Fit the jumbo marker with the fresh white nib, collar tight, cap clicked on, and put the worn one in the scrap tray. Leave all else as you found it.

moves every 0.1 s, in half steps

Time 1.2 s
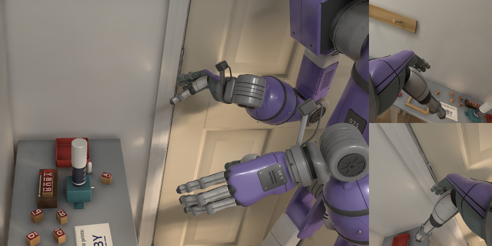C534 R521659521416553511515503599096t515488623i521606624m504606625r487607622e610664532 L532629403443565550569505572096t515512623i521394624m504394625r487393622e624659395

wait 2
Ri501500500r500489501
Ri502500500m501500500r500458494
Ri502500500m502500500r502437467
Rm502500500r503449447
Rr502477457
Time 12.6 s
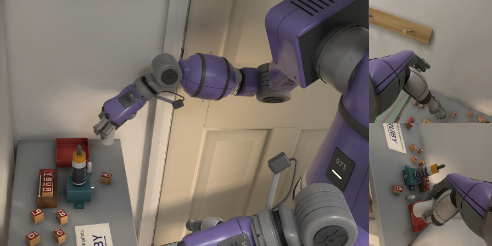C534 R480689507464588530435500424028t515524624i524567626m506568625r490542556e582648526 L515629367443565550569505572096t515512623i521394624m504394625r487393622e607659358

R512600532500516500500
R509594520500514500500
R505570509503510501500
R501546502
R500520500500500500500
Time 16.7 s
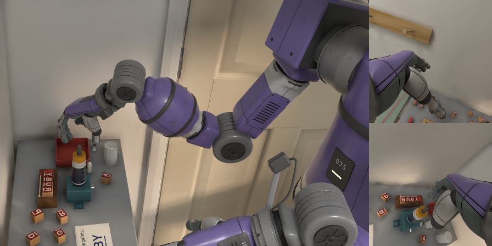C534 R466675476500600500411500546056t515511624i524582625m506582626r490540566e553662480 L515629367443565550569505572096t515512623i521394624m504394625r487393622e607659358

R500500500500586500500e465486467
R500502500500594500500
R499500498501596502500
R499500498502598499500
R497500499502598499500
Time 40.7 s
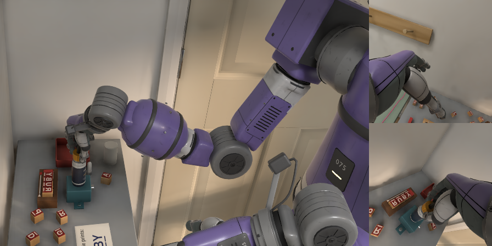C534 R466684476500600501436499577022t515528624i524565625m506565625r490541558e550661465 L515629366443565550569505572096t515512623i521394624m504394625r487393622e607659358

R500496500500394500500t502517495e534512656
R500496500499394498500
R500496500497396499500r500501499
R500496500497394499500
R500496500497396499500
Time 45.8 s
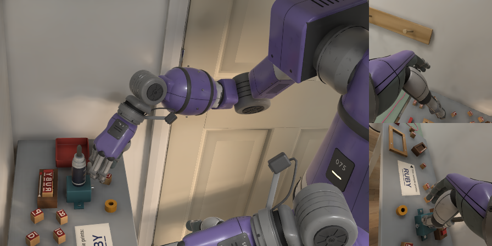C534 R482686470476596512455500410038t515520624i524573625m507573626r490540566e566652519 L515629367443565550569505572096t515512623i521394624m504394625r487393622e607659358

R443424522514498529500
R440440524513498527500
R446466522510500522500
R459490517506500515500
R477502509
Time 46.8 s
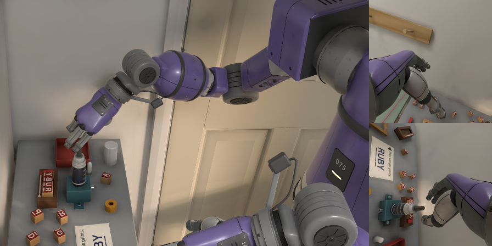C534 R467674476456587522456500410037t515521624i524572625m507572626r490540566e559649520 L515629367443565550569505572096t515512623i521394624m504394625r487393622e607659358

R500524500i500495500
R500526500t500504500i500495500m500494500e510512489
R502524499t500503500i500495500m500494500
R500518500t500503500i500495500m500494500
R500510500t500503500i500495500m500494500
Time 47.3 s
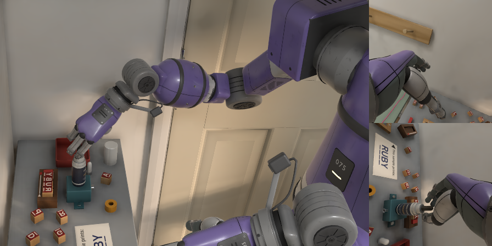C534 R467680476456587522456500410023t515526624i524564625m507563626r490540566e561651519 L515629367443565550569505572096t515512623i521394624m504394625r487393622e607659358

R500506500t500504500i500495500m500494500
Rt500504500i500495500m500494500
Rt500504500i500495500m500494500
Rt500504500i500494500m500494499
Rt500504500i500494500m500495499
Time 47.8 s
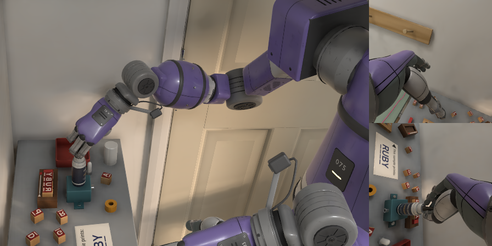C534 R467681476456587522456500410009t515531624i524557626m507554626r490540566e561651519 L515629367443565550569505572096t515512623i521394624m504394625r487393622e607659358

Rt500504500i500494500
Rt500503499i499499499m499498499
R500496500t500506498i499499498m499497498r500500497
R498482501t500505498
R498470508t500506499i500497499m500496499r500500497
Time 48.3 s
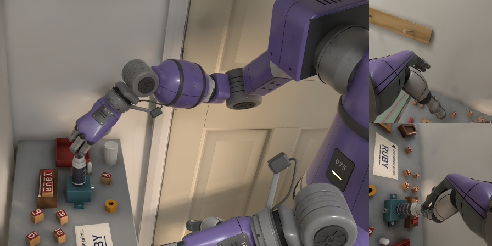C534 R467679476456587522456501410005t515533624i524554625m506552625r490540564e561651519 L515629367443565550569505572096t515512623i521394624m504394625r487393622e607659358

R490482534500506500500t500505499r500501497
R480506565500512500500
R473526588500516500500i499498500
R470540596500518500500
R470552596500520500500e507502500
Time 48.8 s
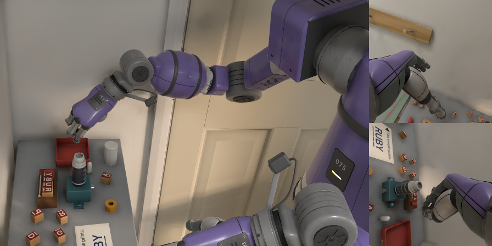C534 R462681493459587526447500415004t515533624i524553626m507552626r490541561e562648523 L515629367443565550569505572096t515512623i521394624m504394625r487393622e607659358

R472560591500518500500m499496498e503506494
R476572579501518502500t500506499m499495498r500500499e497508488
R479582568501518502500i500498499e494510482
R488584542501514502500
R494578517502510499500t500507498r500500499
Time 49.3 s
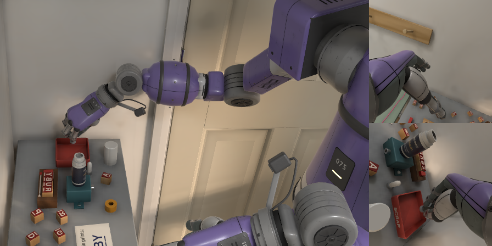C534 R456701512463587532435500424004t515533625i524553625m506551626r490541560e561650519 L515629367443565550569505572096t515512623i521394624m504394625r487393622e607659358

R498558504
R500540500
R500520500
hold
hold
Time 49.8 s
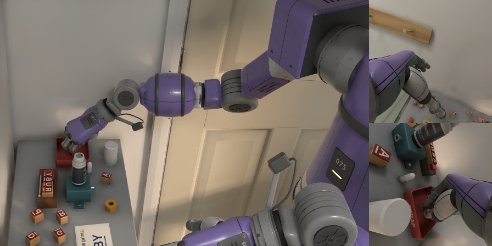C534 R456710513464587533433501426004t516534624i524553625m506552626r490541559e559651516 L515629367443565550569505572096t515512623i521394624m504394625r487393622e607659358

hold
R500500500500498500500t500503499i500499500m500498499
R500500500498496501500t500499500i500499500m500499500
Ri500501500m500501500
Rt500499500i500502500m500502500
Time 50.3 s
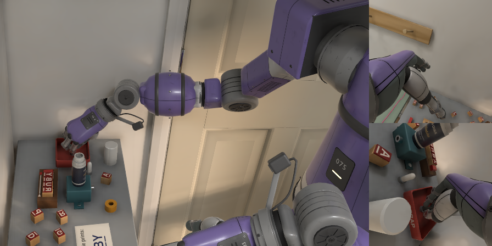C534 R456710512463587532434500425005t516532625i524553625m506552626r490541559e559651517 L515629367443565550569505572096t515512623i521394624m504394625r487393622e607659358

Rt500498500i500503500m500503500
R500496500t500497500i500504500m500503500
R500478500t500492500i500511500m500512499r500499503
R502458496t500488500i500515500m500517499r500499505
R513456486499502498500i500515500m500516499r500499505
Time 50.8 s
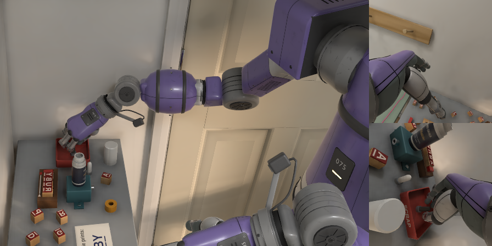C534 R456706512463587532434500425024t515525625i524564625m506564625r490540562e560650518 L515629367443565550569505572096t515512623i521394624m504394625r487393622e607659358

R527468470496502493500t500495500m500509500r500500504
R545486446492504491500t499500500
R556498430488506488500t500501500e541528478
R553508436489506490500
R538510454493506492500
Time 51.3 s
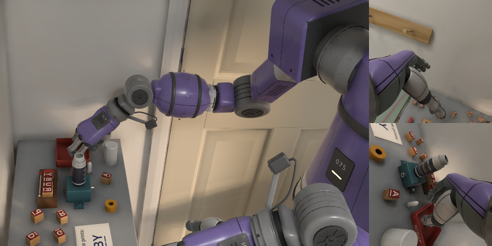C534 R467702499471592527431500427038t515520625i524573625m506573625r490540566e569655516 L515629366443565550569505572096t515512623i521394624m504394625r487393622e607659358

R518506476
R507504491498500497500
hold
hold
R499510503t500503500i499497500m500497500
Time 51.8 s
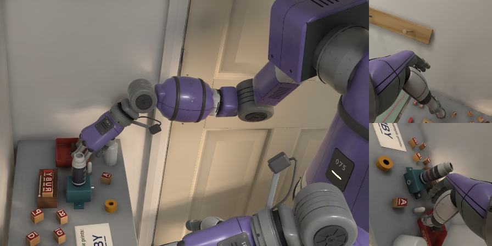C534 R470703496473593526430500428038t515520625i524573625m506573625r490540566e570656515 L515629367443565550569505572096t515512623i521394624m504394625r487393622e607659358

R499518503t500506500i499495500m500495500
R498524501m500495500
R500528500t500505500i500495500m500495500
R500524500t500504500i500495500m500495500
R501520502t500504500i500495500m500495500
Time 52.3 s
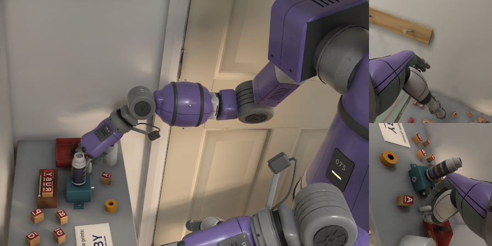C534 R470709496474593526430500428023t515527625i523566625m506566625r490540566e570656513 L515629367443565550569505572096t515512623i521394624m504394625r487393622e607659358

R500510500t500505500i500495500m500495500
R500506500t500504500i500495500m500495500
Rt500505500i500495500m500495500
Rt500505500i500495500m500495500
Rt499505500i500495500m500495500
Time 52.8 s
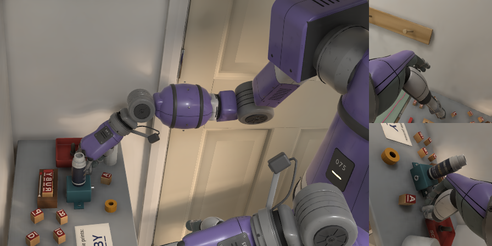C534 R470711496473593526430500428009t516534625i523558626m506558626r490540566e570657513 L515629367443565550569505572096t515512623i521394624m504394625r487393622e607659358

Rt499505500i500495500m500494500
Rt499500500i500494500m500499500
Rt500503499i500498499m500498499
R500498500t501509497i499498498m500497497r500500499
R500484500500498500500t501509497i500500499m500497498r500500497
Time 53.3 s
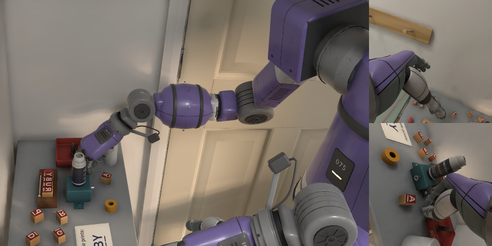C534 R470710496473593526430500428005t515535625i524555625m506555626r490540565e570657513 L515629367443565550569505572096t515512623i521394624m504394625r487393622e607659358

R500462500500494500500t501507498
R500434500500486500500t501505498i500498499r500500497
R501418497500478500500t500504499i499497499r500501498e490472538
R500406493500474500500r500501498
R498402489500472500500t500505499
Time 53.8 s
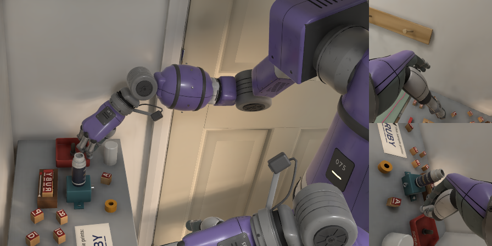C534 R470693495470593522441500419004t515536624i524555625m506555625r490541561e568651521 L515629367443565550569505572096t515512623i521394624m504394625r487393622e607659358

R497402483500472500500t501507498r500500499
R497410474499474498500r500500499
R493420460i499497499
R490442448500494500500r500500499
R489480437t500504499
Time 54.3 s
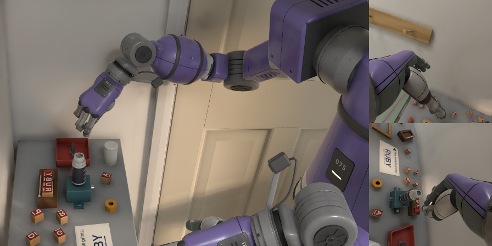C534 R468672487466593517456501410004t515537624i524555625m506555625r490541560e559643527 L515629367443565550569505572096t515512623i521394624m504394625r487393622e607659358

R487512434
R491530449r500500501
R494530471i500498499
R499520487
hold
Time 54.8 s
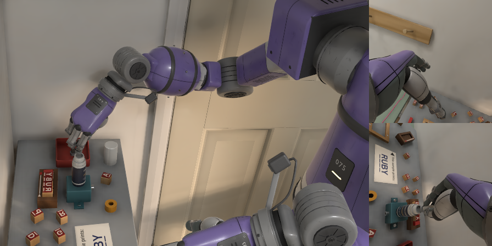C534 R466677476466593517456501410004t515536625i524555625m506555625r490541560e555646522 L515629367443565550569505572096t515512623i521394624m504394625r487393622e607659358

hold
hold
R503506501e506508494
R504510500
R504514500
R501512502
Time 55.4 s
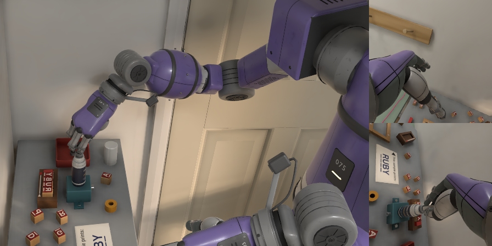C534 R467678476466593517456500410004t515536625i524555625m506555625r490541560e556647521 L515629367443565550569505572096t515512623i521394624m504394625r487393622e607659358

R500514500
R500514500
Rt502506499
hold
Rt501506498
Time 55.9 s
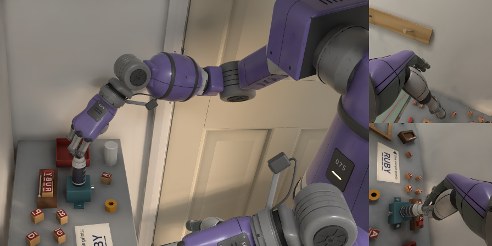C534 R467681476466593517456500410004t515537625i524555625m506555625r490541560e557647521 L515629367443565550569505572096t515512623i521394624m504394625r487393622e607659358

hold
Rt501504499m500498500
R500500500500498500500t500501500i500499500m500499500
Rt500499500i500501500m500501500
R500502500500498500500t500499500
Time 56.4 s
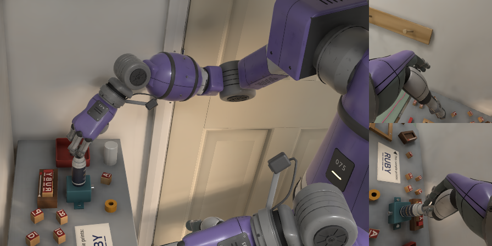C534 R467681476466593517457500410005t515536625i524556625m506556626r490541560e557647521 L515629367443565550569505572096t515512623i521394624m504394625r487393622e607659358

Rt500498500i500502500m500502500
R500500500t500498500i500503500m500503500
R500496500t500495500i500506500m500507500r500500501
R500480500t500490500i500511500m500511500r500499503
R502464499t500486500i500515501m500515500r500499504
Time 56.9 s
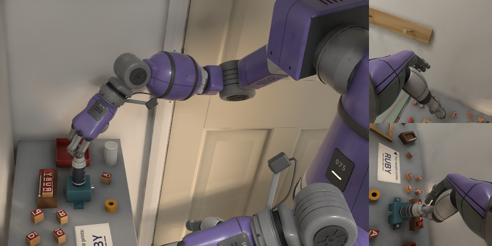C534 R467679476466593516458500409018t515530625i524562625m506563625r490541562e556647521 L515629367443565550569505572096t515512623i521394624m504394625r487393622e607659358

R510470497498500497500t500484500i500518501m500516500r500499504
R521492492495502491500t500486500i500514500m500514500
R535530484491506484500
R546560480488508479500r500500501
R552580479488508475500
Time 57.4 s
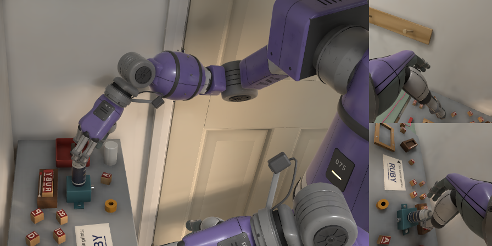C534 R474682473476596512454500411055t515512625i524581625m506582626r490540566e559648521 L515629367443565550569505572096t515512623i521394624m504394625r487393622e607659358

R551586477488508475500
R546588480486508476500e530528473
R541584483487508478500
R530570487489506481500
R521552492494504485500
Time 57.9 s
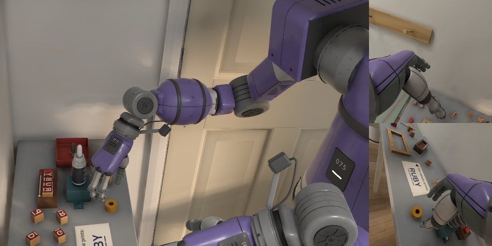C534 R486703468497600501448500414055t515512625i524582625m506582626r490540566e566654516 L515629367443565550569505572096t515512623i521394624m504394625r487393622e607659358

R508526498
hold
hold
hold
R499508498t500506500i500495500m500495500
R499518498
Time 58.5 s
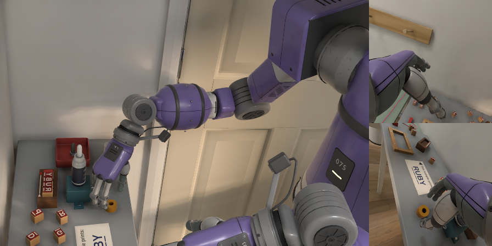C534 R487707467500600500448500415054t515512625i524581625m506581626r490540566e566655515 L515629367443565550569505572096t515512623i521394624m504394625r487393622e607659358

R501526497i500495500m500495500
R502528499t500504500i500495500m500494500
R500526500t500505500i500495500m500494500
R498520501i500495500m500494500
R500512500t500505500i500495500m500494500
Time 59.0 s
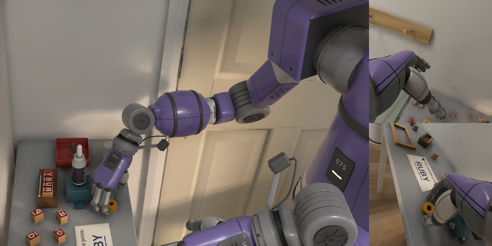C534 R487714467500600500448500415036t515521625i524572625m506572626r490540566e566656513 L515629367443565550569505572096t515512623i521394624m504394625r487393622e607659358

R500506500t500505500i500495500m500494500
Rt500506500i500495500m500494500
Rt500506500i500495500m500494500
Rt500507500i500495500m500494500
Rt500502499i500494500m500499499
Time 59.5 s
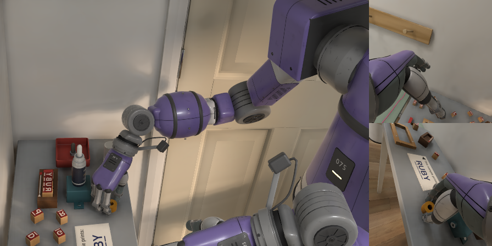C534 R487714467500600500448500415024t515525625i524565626m506564626r490540566e566656512 L515629367443565550569505572096t515512623i521394624m504394625r487393622e607659358

Rt500505499i500499500m500497499
Rt500510497i499497499m500495498r500500499
R500498500t501516496i499495498m500492497r500500497
R500480500t501519495i499493498m500491497
R498456501i499492498r500500497
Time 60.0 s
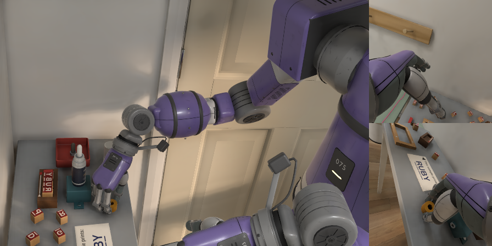C534 R487713467500600500448500415022t515527625i524564626m507564626r490540564e566656513 L515629367443565550569505572096t515512623i521394624m504394625r487393622e607659358

R493428504r500500497
R485406506e483482522
R477394509r500500497e470478520
R470396513
R463398517t502517495r500501497
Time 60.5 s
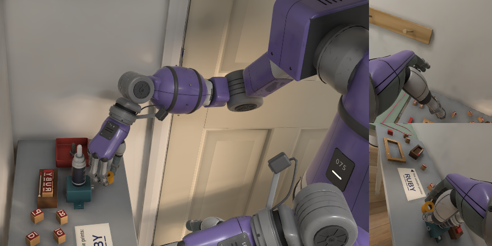C534 R483690469500600500448500415022t515527625i524564626m507564626r490540560e561651518 L515629367443565550569505572096t515512623i521394624m504394625r487393622e607659358

R457402518
R449408520
R441420523t502517496m499490496r500501498
R446456522
R454486520
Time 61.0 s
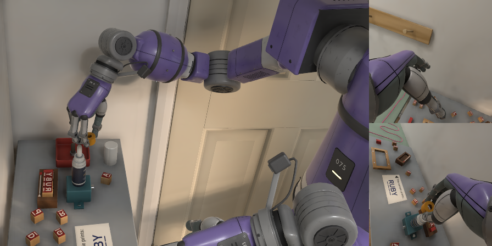C534 R470669474500600500448500415022t516527625i524564626m506563626r490542556e546641521 L515629367443565550569505572096t515512623i521394624m504394625r487393622e607659358

R470520513i498492497r500501499
R485534506
R495526503
R498510501
hold
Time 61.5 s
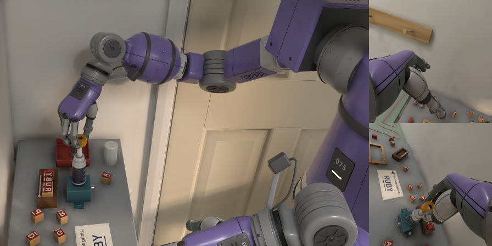C534 R466673476500600500448500415022t516527625i524564625m506563626r490543555e544641519 L515629367443565550569505572096t515512623i521394624m504394625r487393622e607659358

hold
R500512500
R499524498
R499534498
R500534500
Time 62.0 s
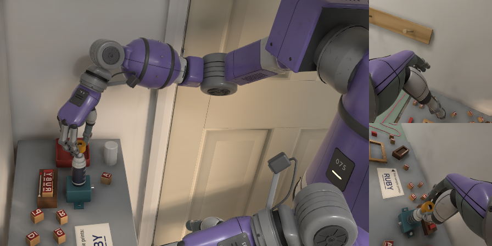C534 R466679476500600500448500415022t516527625i524564625m506563626r490543555e544642518 L515629367443565550569505572096t515512623i521394624m504394625r487393622e607659358

R501532502
R500524500
R500518500t500517495m500491496
R500514500500502500500
R500510500500512500500
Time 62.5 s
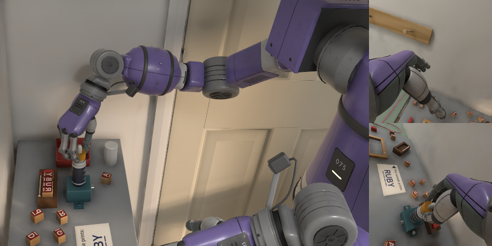C534 R465684476500600500447500415022t515526625i524563625m507563626r490543555e546644517 L515629367443565550569505572096t515512623i521394624m504394625r487393622e607659358

R500504500500526500500e519516493
R500502500500544500500
R500502500500562500500
R503504501500584500500e543542470
R503504501500604500500
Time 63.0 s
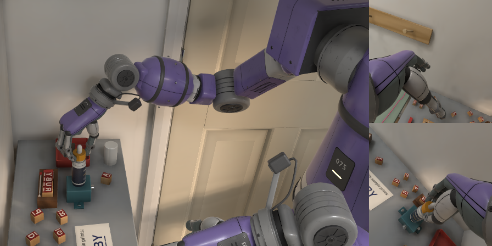C534 R466684476500600500410500456022t514527625i524563625m507563626r490543555e553651514 L515629367443565550569505572096t515512623i521394624m504394625r487393622e607659358

R503502501500614500500
R502502499500616500500
R502502499500618500500
R502502499502614499500
R502504499502614499500t503517496i499493498
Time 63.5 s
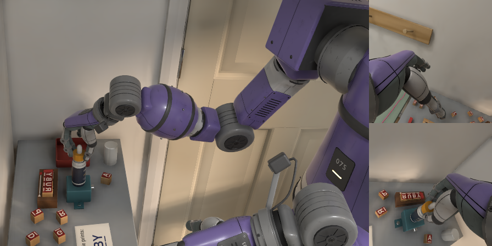C534 R466684476500600499416500554022t514527625i524564625m507564626r490543555e555661489 L515629367443565550569505572096t515512623i521394624m504394625r487393622e607659358

R503502498502616499500
R502502496502616499500
R502502496502616499500
R501502497502618499500
R499502498500618500500
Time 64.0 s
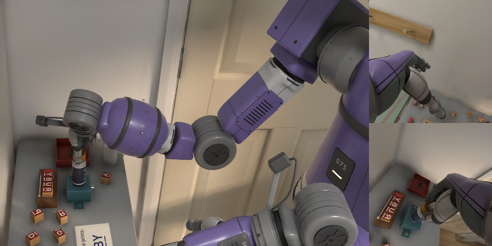C534 R466684476499600500504500600022t515527625i524564625m507564626r490543555e540655463 L515629367443565550569505572096t515512623i521394624m504394625r487393622e607659358

R499502498500616500500e419418417
R499502498499614498500e416400424
R500502496501598497500e422400458
R499502494501580497500e435414492
R499502494500550500500
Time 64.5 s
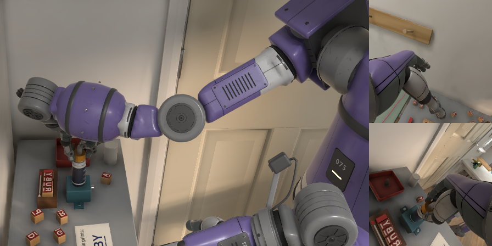C534 R466684476500600500579500561022t515527625i524564625m507564626r490543555e521633450 L515629367443565550569505572096t515512623i521394624m504394625r487393622e607659358

R500502496
hold
hold
Rt501513497i499494499m499493498
R499502498499496498500t500504499i500498499m500497499
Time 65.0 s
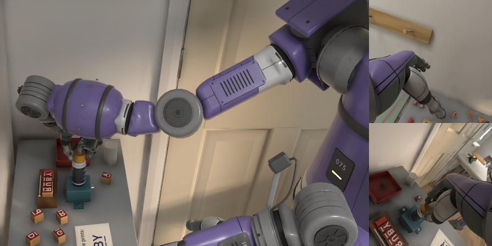C534 R466684476500600501581500559022t516527625i524565626m506564626r490543555e519631451 L515629367443565550569505572096t515512623i521394624m504394625r487393622e607659358

R498502497499492498500t500499500i500501500m500501500
R499502498499490498500t500498500
R499502498498486501500t500498500i500501500m500502500
R499502498498480501500t499497500i500502500m500502500
R499500498500462500500t500495500i500505500m500506500r500499502
